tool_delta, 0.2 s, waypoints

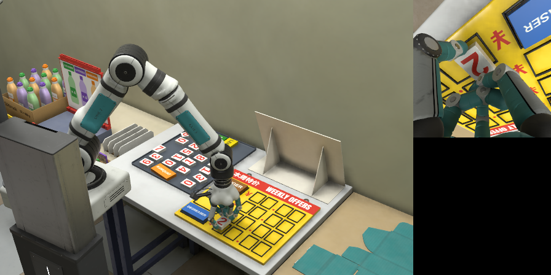R 21 1130 1318, 3 100 -1, 66 -1 75, 41, tips 0 -44 146, -14 4 118, 12 17 147, -11 18 147, 20 7 91. Base. Camera 1173, -2 52 85, 100 4 0

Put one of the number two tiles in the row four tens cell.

R500500504500500500485t500510497i497502496m497494497r503494497l500499502 B500500500
